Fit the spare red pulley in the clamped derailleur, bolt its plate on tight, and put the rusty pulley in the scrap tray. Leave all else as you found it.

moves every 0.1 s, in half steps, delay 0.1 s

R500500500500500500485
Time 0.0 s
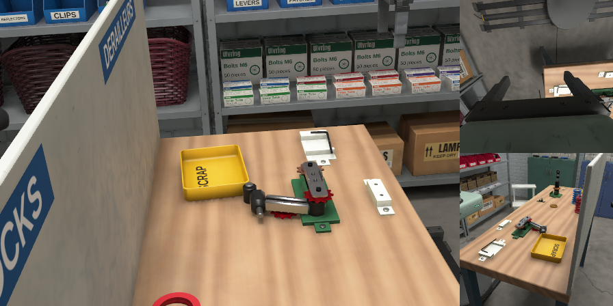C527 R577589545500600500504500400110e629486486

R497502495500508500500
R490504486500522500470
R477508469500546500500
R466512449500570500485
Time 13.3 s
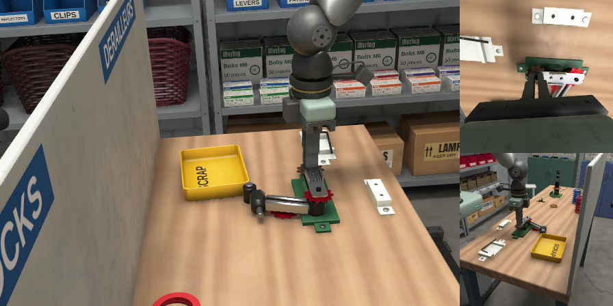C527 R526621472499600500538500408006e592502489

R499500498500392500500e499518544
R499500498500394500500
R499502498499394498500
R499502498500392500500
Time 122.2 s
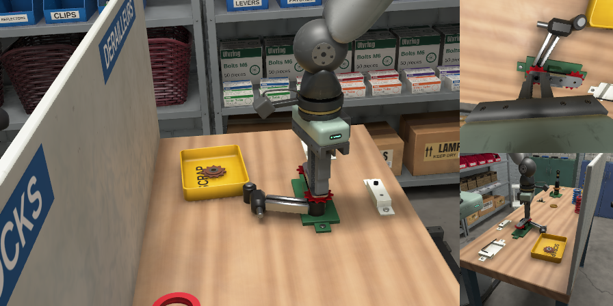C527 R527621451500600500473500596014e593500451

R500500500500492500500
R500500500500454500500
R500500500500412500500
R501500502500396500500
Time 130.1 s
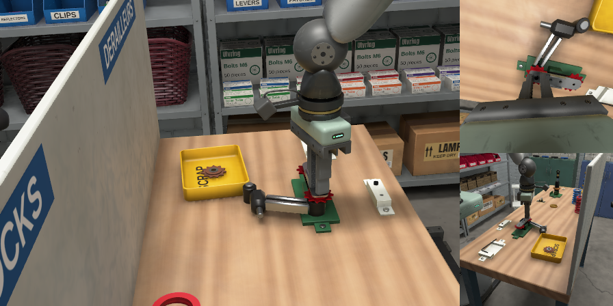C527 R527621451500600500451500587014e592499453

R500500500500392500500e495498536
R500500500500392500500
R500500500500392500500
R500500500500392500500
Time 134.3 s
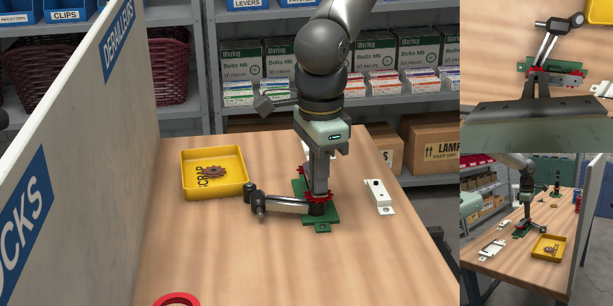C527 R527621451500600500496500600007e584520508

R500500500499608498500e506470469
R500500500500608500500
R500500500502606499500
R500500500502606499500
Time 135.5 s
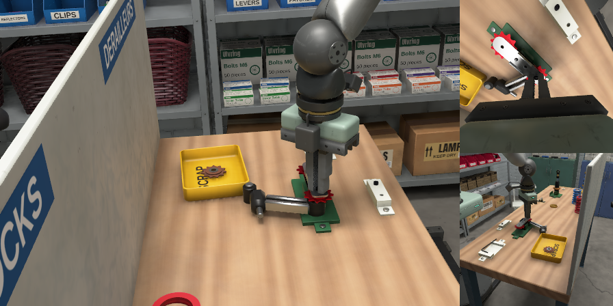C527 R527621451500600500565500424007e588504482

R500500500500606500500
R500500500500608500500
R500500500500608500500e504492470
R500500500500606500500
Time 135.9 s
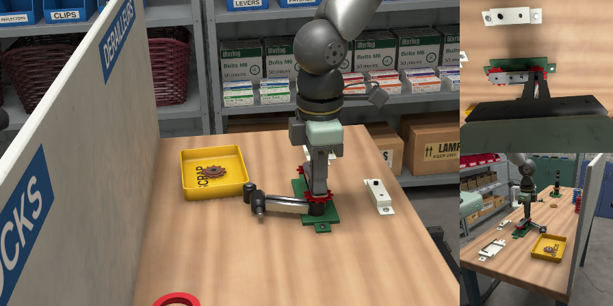C527 R527621451500600500478500403007e590501474

R500500500500606500500
R500500500500608500500
R500500500500608500500
R500500500500606500500
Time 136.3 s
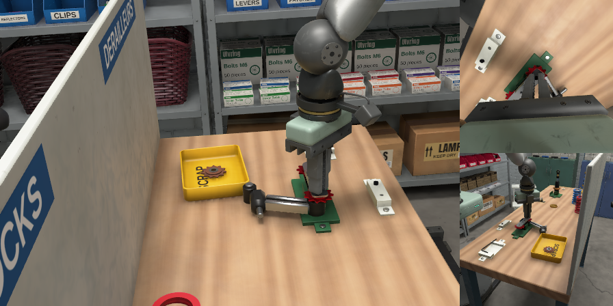C527 R527621451500600500413500450007e591500466

R500500500500606500500
R500500500500608500500e503498472
R500500500500608500500
R500500500499606498500
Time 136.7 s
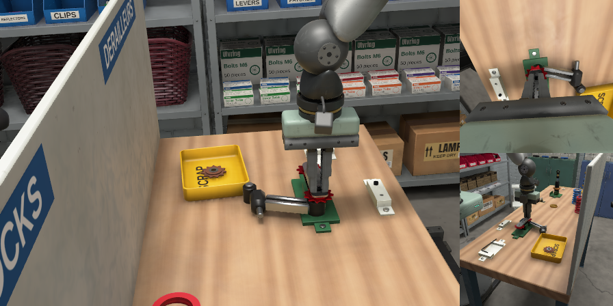C527 R527621451500600500402500520007e591499460

R500500500499606498500
R500500500500606500500
R500500500500608500500
R500500500500600500510e504502474
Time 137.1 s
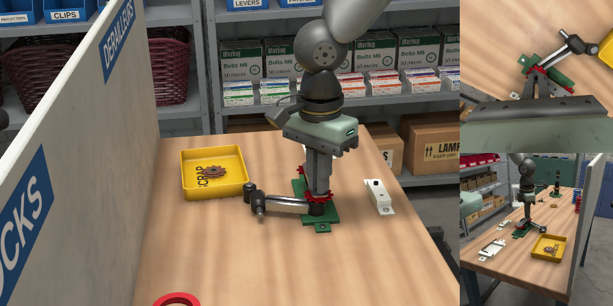C527 R527621451500600499448500585007e592499452

R500500500502560499507
R500500500502520499500
R500500500500504500500
R500500500500492500500
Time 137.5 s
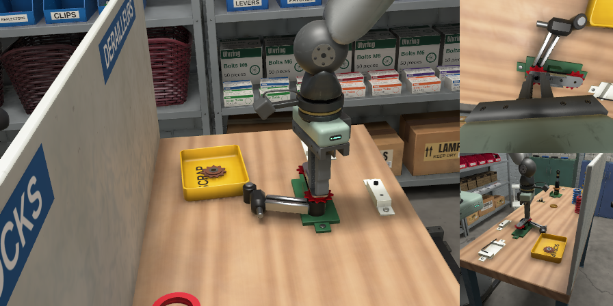C527 R527621451500600500474500596014e592500450

R500500500500454500500
R500500500500414500500
R500500500500396500500
R500500500500392500500
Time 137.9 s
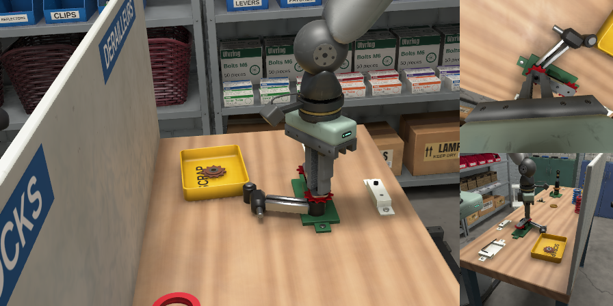C527 R527621451500600500427500568014e592499454

R500500500500392500500
R500500500500392500500e494500539
R500500500499392498500
R500500500499394498500
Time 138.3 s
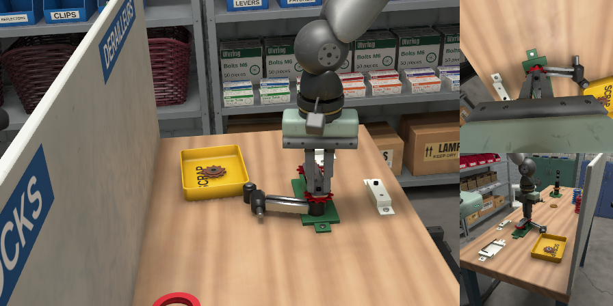C527 R527621451500600500400500492014e591499462

R500500500500394500500
R500500500500392500500
R500500500500392500500
R500500500498394501500
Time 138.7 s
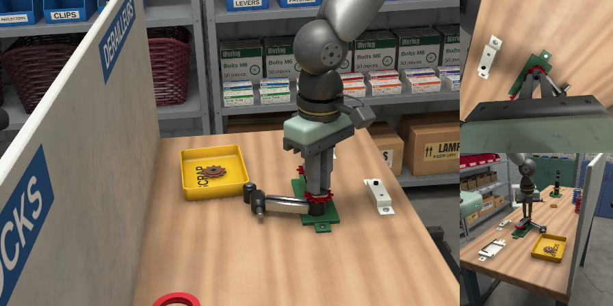C527 R527621451500600500447500416014e590500469

R500500500500394500500e494508541
R500500500500392500500
R500500500500392500500
R500500500500394500500
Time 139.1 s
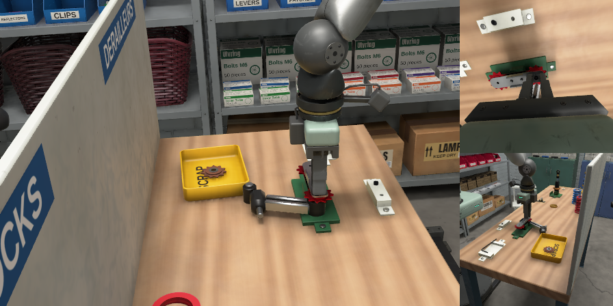C527 R527621451500600500516500401014e589502477

R500500500500394500500
R500500500500394500500
R500500500500392500500
R500502500500392500500e491520544
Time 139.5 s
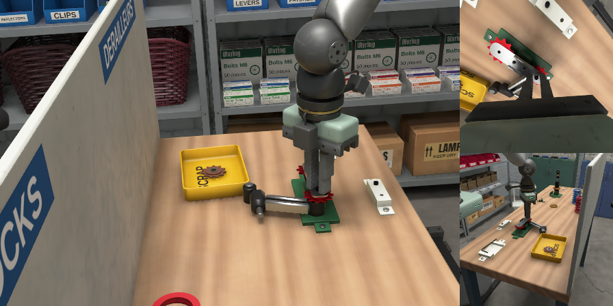C527 R527621451500600500583500445014e588504485

R500500500500394500500
R500500500500394500500
R500500500500392500500
R500500500500392500500
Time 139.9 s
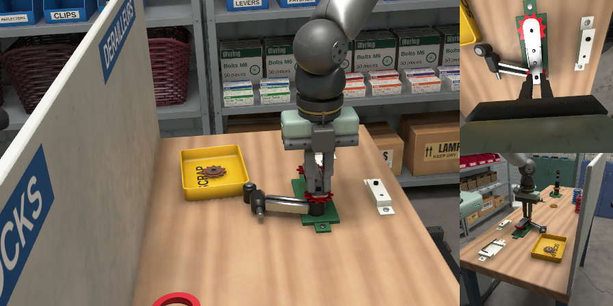C527 R527621451500600500594500534014e586509494

R500500500500394500500e492528541
R500500500500394500500
R500502500500394500500
R500500500500394500500
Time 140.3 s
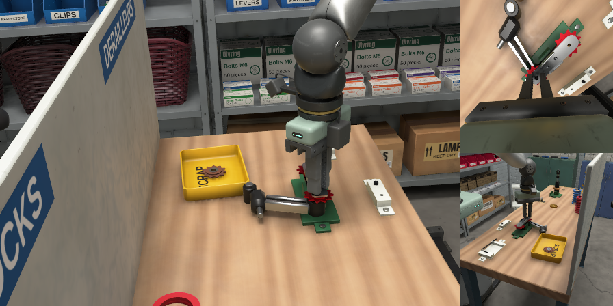C527 R527621451500600500540500592014e584515502

R500500500500392500500e492536539
R500500500500392500500
R502502499500392500500
R502502499498400501500
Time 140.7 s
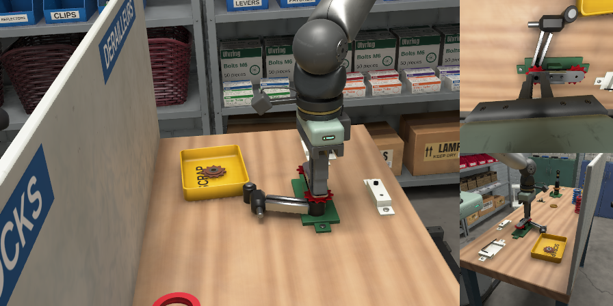C527 R527621451500600500469500595014e583523510

R500500500498440501500
R498500501500480500500
hold
R500500500500500500486
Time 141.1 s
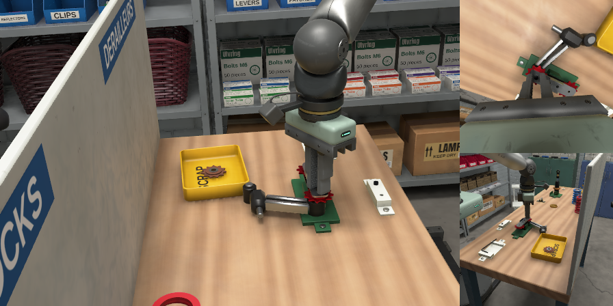C527 R527621451500600500444500583014e582525512

hold
hold
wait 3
R500500500500546500500e502488491
R500500500500592500500
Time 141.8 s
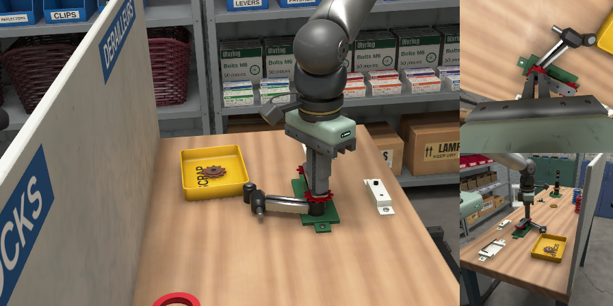C527 R527621451500600500457500590007e582524512

R500500500500606500500
R502500499500608500500e508468469
R502500499500608500500
R502500499499606498500
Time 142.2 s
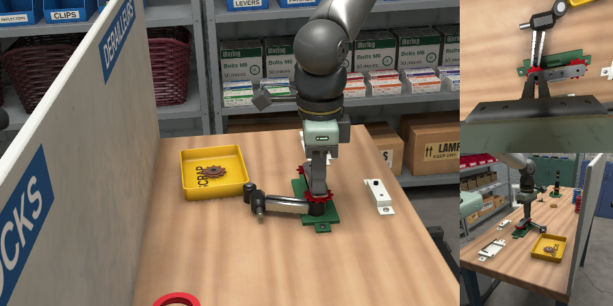C527 R527621451499600500527500596007e584517505

R502500499499606498500
R502500499499608498500
R502500499502608499500
R499500498502608499500e506476461
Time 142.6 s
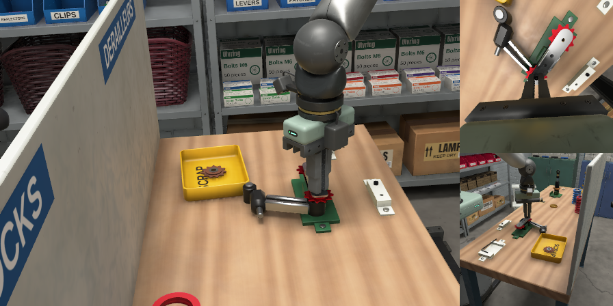C527 R527621451500600500593500536007e586510495

R499500498499606498500
R499500498499606498500
R499500498500608500500
R499500498500608500500
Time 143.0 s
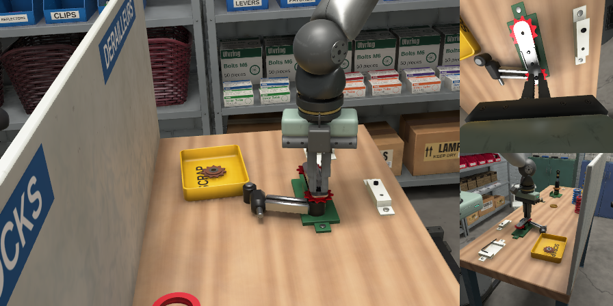C527 R527621451500600500594500466007e587505487

R499500498500606500500
R499500498500606500500
R499500498500608500500e506490467
R499500498500608500500
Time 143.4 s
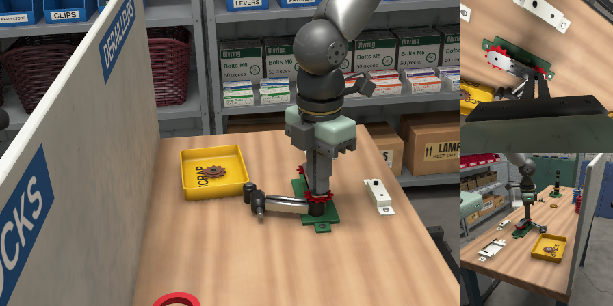C527 R527621451500600500529500404007e589502478

R500500500500606500500
R500500500500606500500
R498500501500608500500
R500500500500608500500
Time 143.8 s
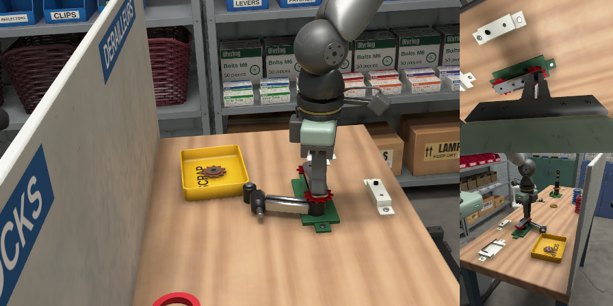C527 R527621451500600500458499409007e590500470

R500500500500606500500e503496472
R500500500499606498500
R500500500499606498500
R500500500502606499500
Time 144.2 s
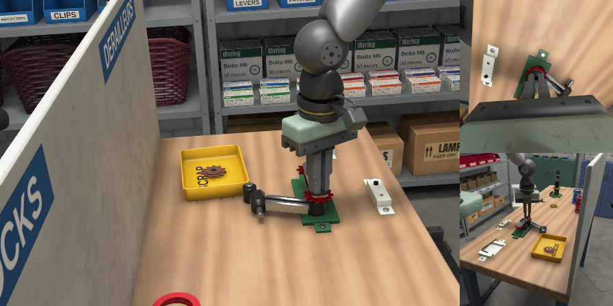C527 R527621451500600499402500479007e591499464

R500500500502608499500
R500500500500608500500
R500500500500608500500
R500500500500608500500e504500474
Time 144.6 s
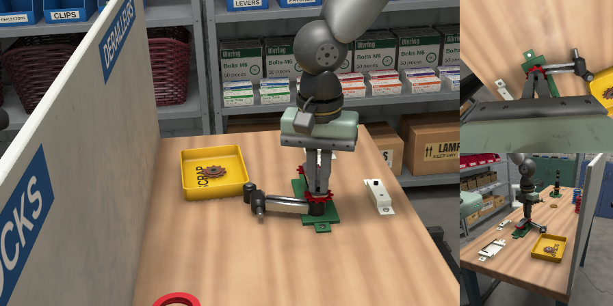C527 R527621451500600500413500549007e592499456

R500500500500608500500
R501500502500600500500
R500500500500562500500
hold
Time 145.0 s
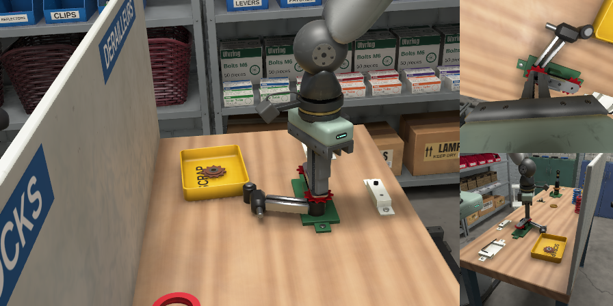C527 R527621451500600500469500595007e592500451

hold
hold
R500500500500500500510
R500500500500500500507
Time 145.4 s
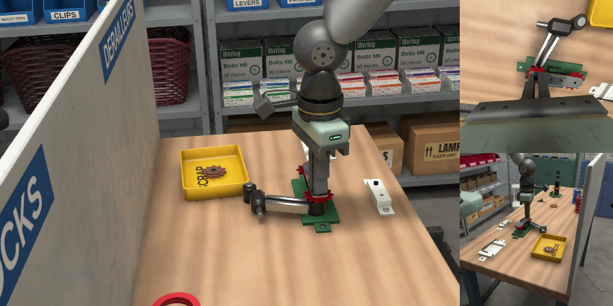C527 R527621451500600500473500596016e592500450

hold
hold
R500492500
R500478500
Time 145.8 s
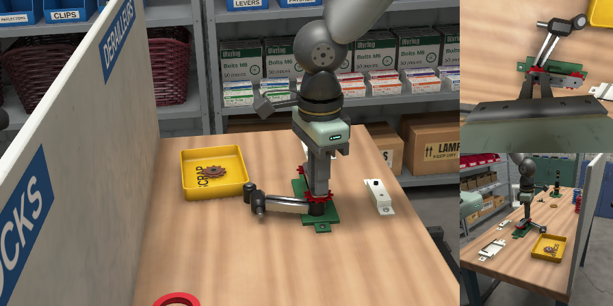C527 R527621451500600500473500596014e593499450

R502470501500488500500
R505472503500466500500
R508480506500440500500
R514492507500414500500
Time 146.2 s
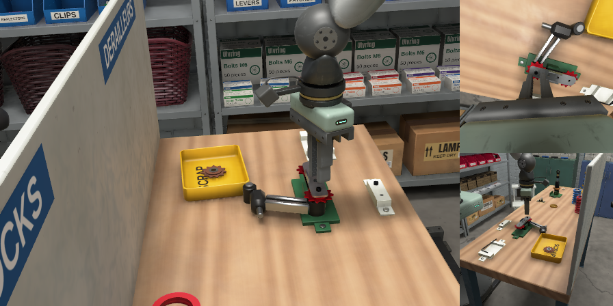C527 R528615451500600500449500586014e596497453

R517498510500400500500
R522500513500396500500
R527500518500396500500
R532500520500396500500
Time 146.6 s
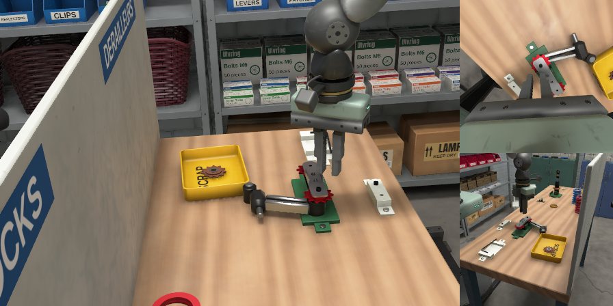C527 R533615454500600500403500525014e599494460

R537500521500394500500
R537500523500394500500
R540500525500396500500
R540500525500396500500
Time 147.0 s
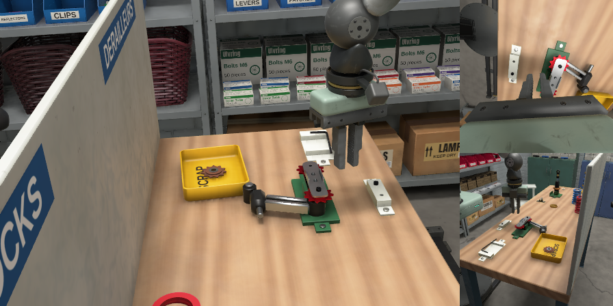C527 R542615460500600500420499439014e605491467

R539500523500394500500
R537500521502396499500
R532504520502396499500
R527508516500394500500
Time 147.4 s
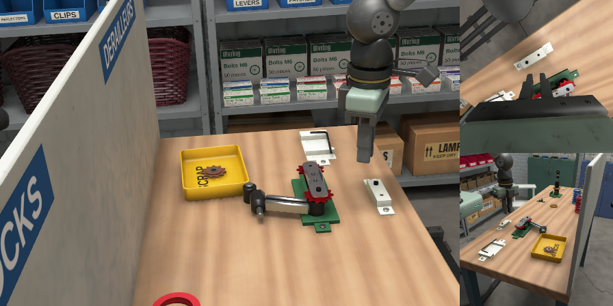C527 R550615464500600500489500401014e610489472

R522522513499396498500
R518542512500398500500
R510546508500412500500e472518534
R509536504500438500500
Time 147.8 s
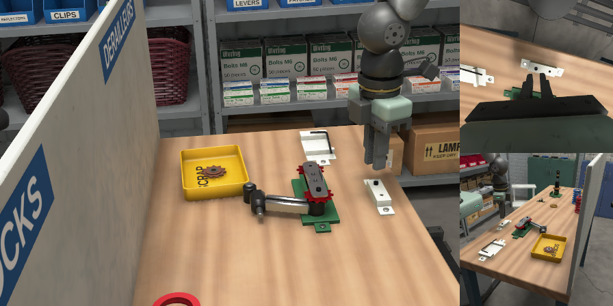C527 R553622466500600500551500414014e607491478

R505522503500464500500
hold
R500502500500498500500
hold
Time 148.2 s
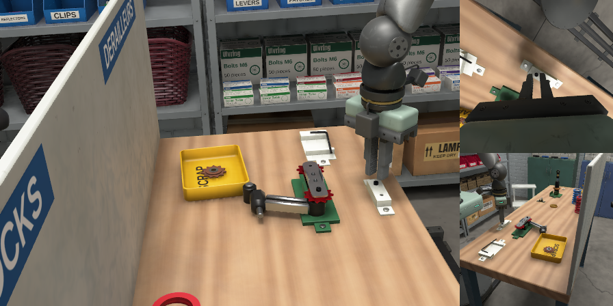C527 R554625467500600500565500424014e605493480

hold
R500508500
R500516500
R500518500
R500514500
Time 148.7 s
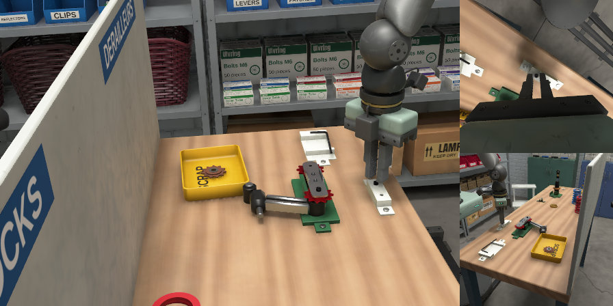C527 R554628467500600500564500423014e602494480

R500510500
hold
hold
R500498500500500500487
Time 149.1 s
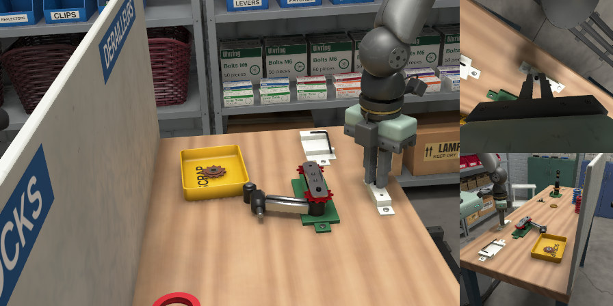C527 R554629467500600500564500423014e601495480

hold
hold
hold
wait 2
R500490500
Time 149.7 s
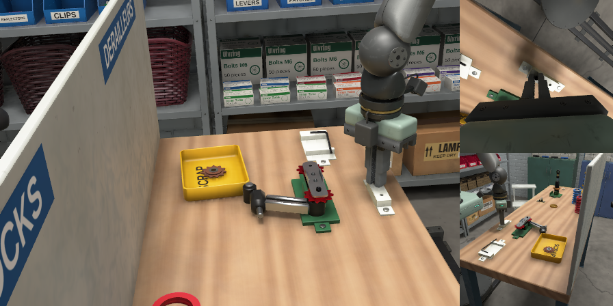C527 R554629467500600500564500423007e601494480

R500478500500498500500
R498462501500486500500
R494448502500468500500
R488446503500440500500
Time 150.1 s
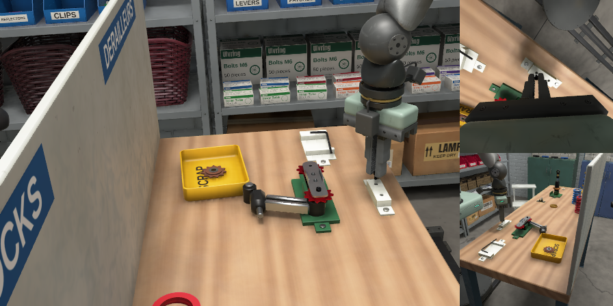C527 R553619467500600500577500437007e608491480

R480454503500414500500
R472474505500400500500
R467492507500396500500
R460500506500396500500
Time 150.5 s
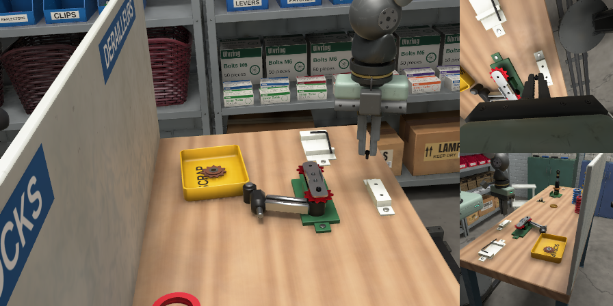C527 R548614468500600500600500497007e609492486

R454500506500396500500
R450500507500396500500
R449502509501396502500e465540557
R453500508501396502500
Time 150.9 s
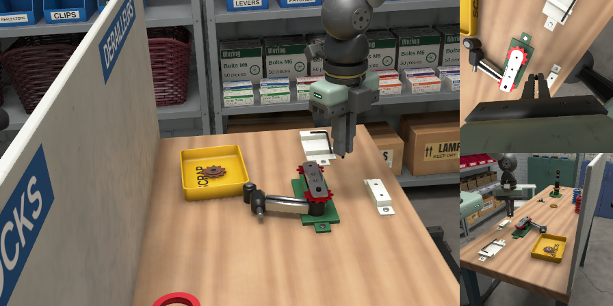C527 R536615470500600500564500577007e602499498

R456500507500396500500
R462500506500396500500
R469502506498398501500
R478502504498406501500
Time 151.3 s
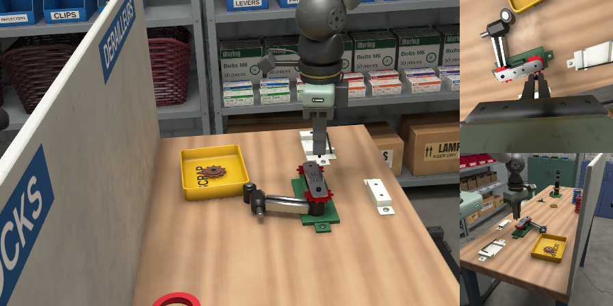C527 R528615471500600500491500600007e596509508

R484506502500422500500
R492512500500450500500
R496516501500478500500
R500512500501494502500
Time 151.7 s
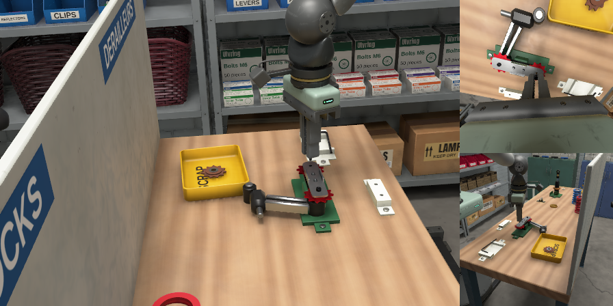C527 R526617472500600500460500592007e594514513

R500506500
R500502500500500500500
hold
hold
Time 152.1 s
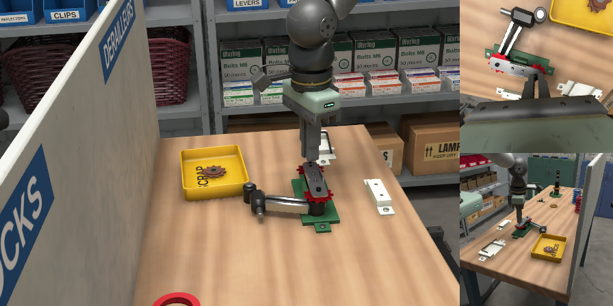C527 R526618472500600500460500592007e593514513

hold
R500502500
R500506500
R500508500
R500508500
R500508500
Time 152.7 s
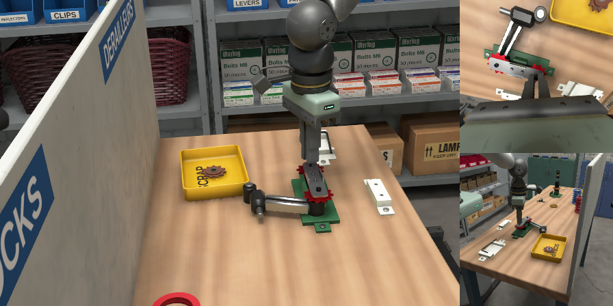C527 R526619472500600500460500592007e593515513

R500510500
hold
R500502500
R500500500
